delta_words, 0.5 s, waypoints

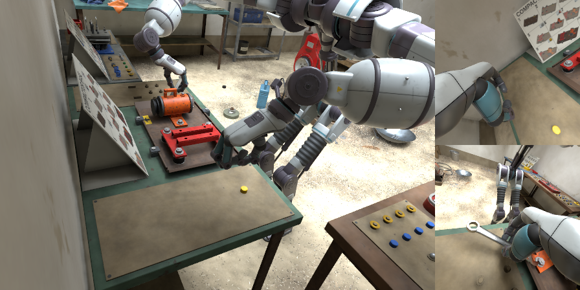R -134 551 1243, 4 98 19, 98 0 -20, 14, tips 21 40 153, 34 74 154, 9 75 154. L 99 436 539, 0 100 0, 93 0 36, 10, tips 24 -37 133, 26 -80 135, 9 -54 93. Base. Camera 608, 7 57 82, 99 -12 0

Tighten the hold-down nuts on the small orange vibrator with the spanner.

R right 1 down 2 near 9 tipaway 1 cw 3 close 14t502521493i498491497m499490496 L right 0 open 1t500500500i500500500m500500499 B500500500
